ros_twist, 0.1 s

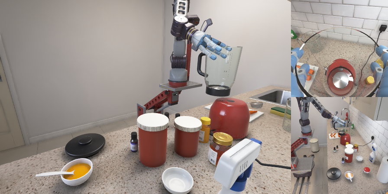R 792 -303 356, 83 23 -50, 27 -96 0, 126, tips 18 -75 145, 18 75 145, -18 71 147, -18 -71 147. Base. Camera 1187 -944 366, -81 51 -29, 53 85 -1

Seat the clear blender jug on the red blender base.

twist: {linear: {x: 0.146, y: 0.040, z: -0.012}, angular: {x: 0.00, y: 0.00, z: 0.00}}
gripper: {position: 0.120}
thumb: {thumb_x: 0.000, thumb_y: 0.000, thumb_z: 0.000}
index: {index_x: 0.000, index_y: 0.000, index_z: 0.000}
middle: {middle_x: 0.000, middle_y: 0.000, middle_z: 0.000}
ring: {ring_x: 0.000, ring_y: 0.000, ring_z: 0.000}
cmd_vel: {linear: {x: 0.000, y: 0.000}, angular: {z: 0.00}}
